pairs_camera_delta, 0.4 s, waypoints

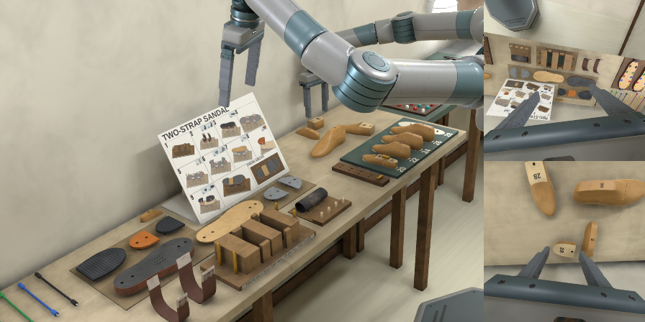R 293 -195 2396, 8 89 45, -81 32 -49, 75. L -10 -167 1446, -10 84 53, -44 44 -78, 128. Base. Camera 1001, -8 -89 -46

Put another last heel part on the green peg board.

R: position x=+5 y=+46 z=+26 rotation rx=+0.6 ry=+0.3 rz=+0.4 | L: position x=+0 y=+0 z=+0 | base forward=+0 left=+0 turn_left=+0.0
